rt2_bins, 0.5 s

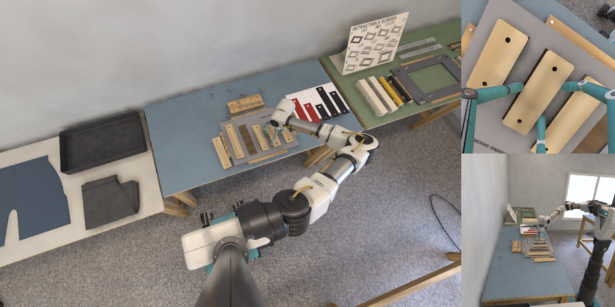R 471 -435 25, 0 2 -100, -6 100 2, 69, tips 0 -34 200, 37 28 198, -33 26 199. Base. Camera 29 -29 1138, 34 -10 -93, -30 -95 0

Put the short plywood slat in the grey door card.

0 129 129 127 121 127 128 156 128 128 128 128 128 128 119 123 129 128 128 128
